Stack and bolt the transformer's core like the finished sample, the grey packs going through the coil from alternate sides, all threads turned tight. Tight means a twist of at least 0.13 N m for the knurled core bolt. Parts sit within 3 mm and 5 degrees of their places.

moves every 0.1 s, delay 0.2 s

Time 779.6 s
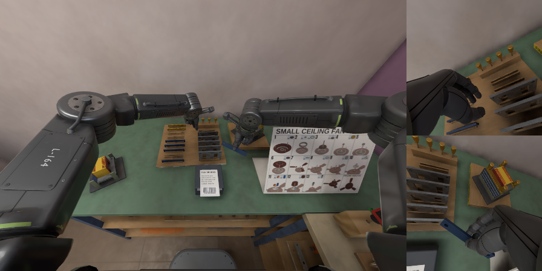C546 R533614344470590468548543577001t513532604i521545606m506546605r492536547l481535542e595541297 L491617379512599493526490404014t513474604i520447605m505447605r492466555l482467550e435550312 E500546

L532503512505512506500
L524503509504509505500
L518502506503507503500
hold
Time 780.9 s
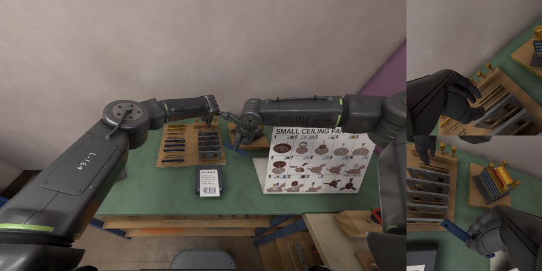C546 R533614343470590468548543577001t512532604i519545606m506546605r492536547l481535542e595541297 L506619386500600500506500400014t513474604i520447605m505447605r492466555l482467550e454555312 E500546

L501530499
L501529499e502523498
L500525499e500522497
L500522498e499521497
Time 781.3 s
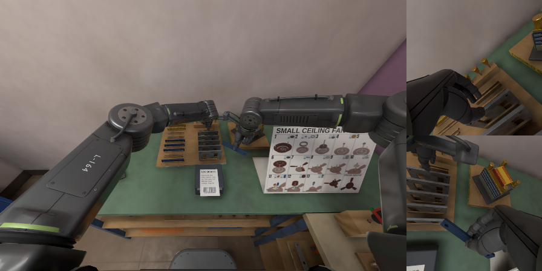C546 R533613343470590468548543577001t512532604i519545606m506546605r492536547l481535542e595540297 L506625386500600500506500400014t513474604i520447605m505447605r492466555l482467550e456558312 E500546

L501517499e500518497
L501514498e500514498
L501510499e500511498
hold
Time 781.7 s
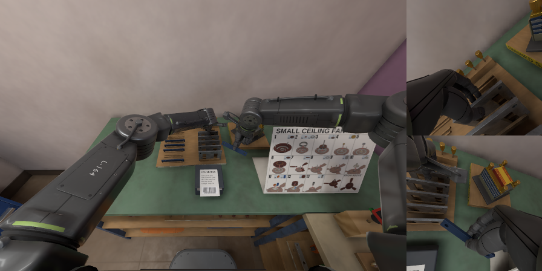C546 R533613343470590468548543577001t512532604i519545606m506546605r492536547l481535542e595541297 L505633386500600501506500400014t513474604i520447605m505447605r492466555l482467550e457566311 E500546

hold
hold
L501500499
hold
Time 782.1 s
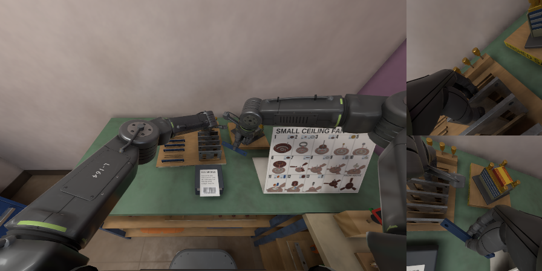C546 R533613343470590468548543577001t512532604i519545606m506546605r492536547l481535542e595541297 L505636386500600501506501400014t513474604i520447605m505447605r492466555l482467550e457568310 E500546

hold
hold
L501500499
hold
L501501499
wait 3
Lt500497500i500503500m500503500
Lt500495500i500506500m500505500
Lm500505500
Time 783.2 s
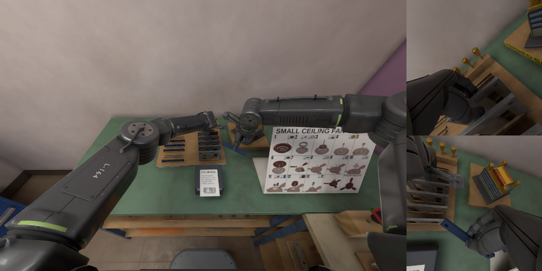C546 R533613343470590468548543577001t512532604i519545606m506546605r492536547l481535542e595541297 L505637386500600501506501400014t513474604i520447606m505447605r492466555l482467550e457569310 E500546

Lt500495500i500506500m500506500
Lt500495500i500506500m500506500
Lt500498500m500504500
Lt501493497i499504498m500503498
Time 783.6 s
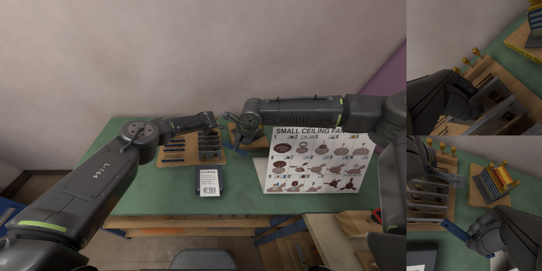C546 R533613343470590468548543577001t512532604i519545606m506546605r492536547l481535542e595541297 L505637386500600501506501400004t513470605i520453606m505453606r492466555l482467550e457569310 E500546

Lt501486494i498506496m499505496r500500497l500500498
L501499499t502480492i497507496m499507495
L501494499t502482493
L501487499i498509496m500508496r500500498l501500498
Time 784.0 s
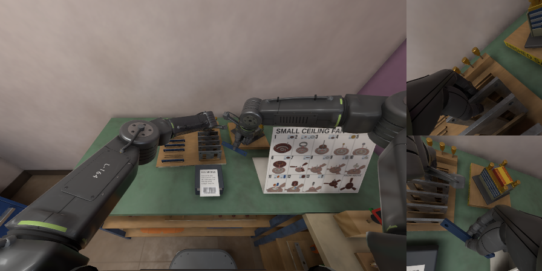C546 R533613343470590468548543577001t512532604i519545606m506546605r492536547l481535542e595541297 L505637386500600501506501400001t513468604i520455605m505455605r492466554l482467549e457569310 E500546

L501480499r500500498
L501474499r500500498l501500498
L501465499
L501458499r500500498l500500498
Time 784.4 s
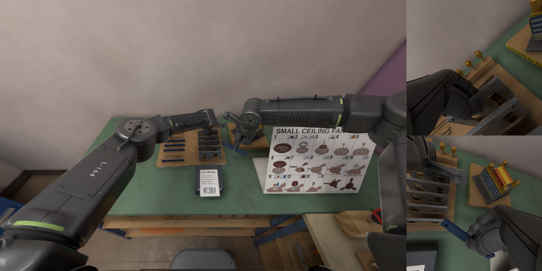C546 R533613343470590468548543577001t512532604i519545606m506546605r492536547l481535542e595541297 L505633386500600501506501400000t513468604i520455605m506454605r492466551l483467546e456567311 E500546

L500452499
L499452500499499499500
Rt502515494i499492497m499493497 L496456502497497498500m498509495r499499498l500499499e491476501
L493464505496496497500
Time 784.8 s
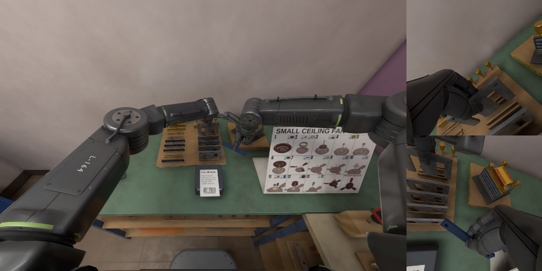C546 R533613343470590468548543577001t512532604i519545606m506546605r492536547l481535542e595541297 L505621386500600501506501400000t513468604i520455605m506454605r492466549l483467545e453560312 E500546

L492473505496496496500
L493482504496497496500
L496490502r500499499l500499499
L498495501499499499500
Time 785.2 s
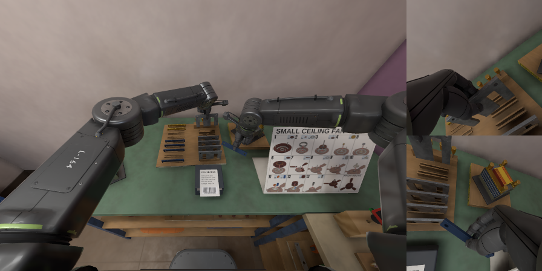C546 R533613343470590468548543577001t512533604i520545606m505546605r492536547l481535542e595541297 L503608387503600497509497400000t513468604i520455605m505454605r491465548l482466544e451553312 E500546

hold
hold
hold
B500503502
B499512507
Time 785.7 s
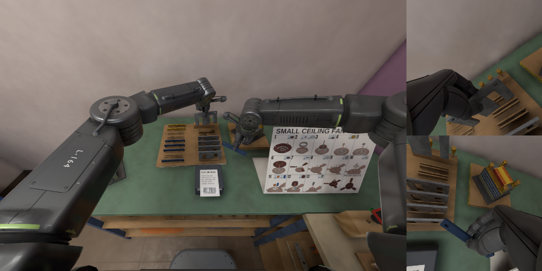C546 R533613343470590468548543577001t512533604i521545606m505546605r492536547l481535542e595541297 L502606388506600495511495401000t513468604i520455605m505454605r492465547l482465543e450552312 E500546

B498525515
B496538523
B494549529
B493557534
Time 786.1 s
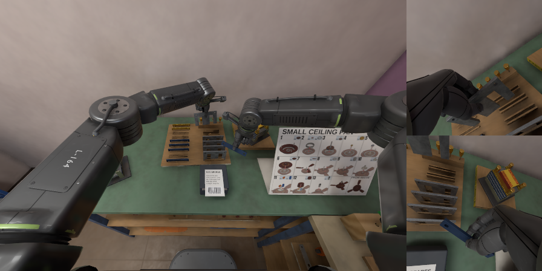C546 R531614343470590468548543577001t512533604i521545606m505546605r492536547l481535542e593541297 L501606388505600495511495401000t513468604i520455605m505454605r492465547l482465543e447552312 E500546

B493563537
B493565539
B492564539
B493560537
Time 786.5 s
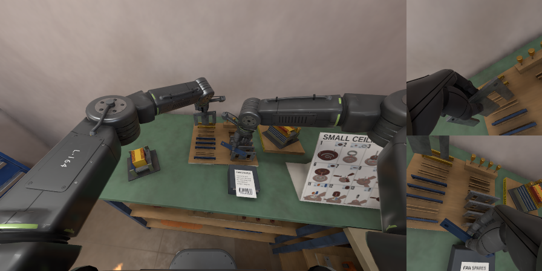C546 R531613343470590468548543577001t512533604i521545606m505546605r492536547l481535542e592540297 L500606388505600495511495401000t513468604i520455605m505454605r492465547l482465543e446552312 E500546

B494554533
B495545527
B496533520
B498520512
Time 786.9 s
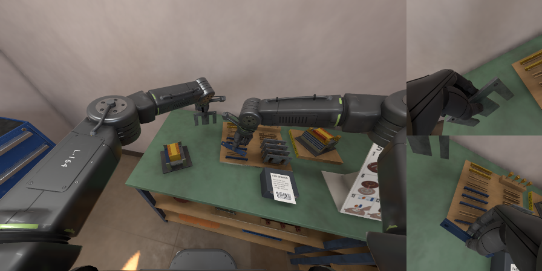C546 R532613343471590468548543577001t512533604i521545606m505546605r492536547l481535542e598540296 L501606388506600495511495401000t513468604i520455605m505454605r492465547l482465543e452552313 E500546

hold
hold
hold
hold
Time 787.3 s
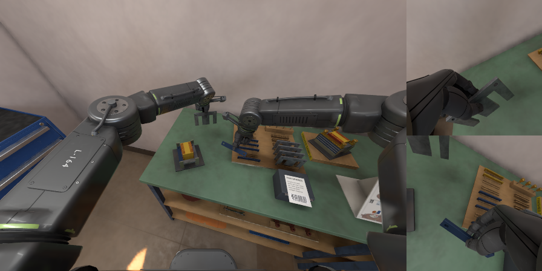C546 R532613343471590468548543577001t512533604i521545606m505546605r492536547l481535542e595540297 L502606388506600495511495401000t513468604i520455605m505455605r492465547l482465543e450552312 E500546

hold
Rt503514495m499492496
hold
hold
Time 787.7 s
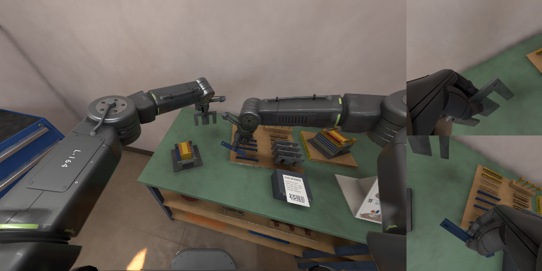C546 R531613343470590468548543577001t512533604i521545606m505546605r492536547l481535542e593540297 L500606388506600495511495401000t513468604i520455605m505454605r492465547l482465543e447552312 E500546

hold
hold
hold
hold
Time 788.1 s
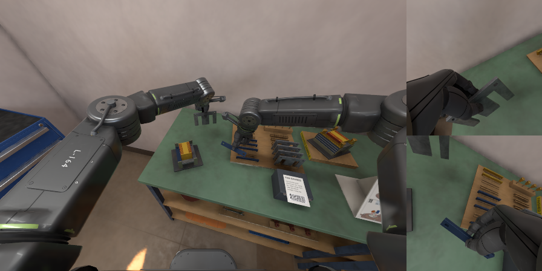C546 R531613343470590468548543577001t512532604i521545606m505546605r492536547l481535542e593540297 L501606388506600495511495401000t513468604i520455605m505454605r492465547l482465543e447552312 E500546

R495502501499502501500 L498498497499498498500
R491505503498505502500 L497498496497497497500
R486510506497509503500 L496499494495494494500
R481513509496512504500 L494499493493492492500
